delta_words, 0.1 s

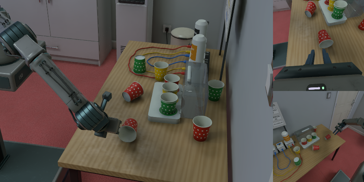R -77 761 954, 24 73 64, 95 -3 -32, 26. Base. Camera 856, 1 53 85, 100 -2 0

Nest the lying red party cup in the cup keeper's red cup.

R right 4 down 9 away 9 tipaway 0
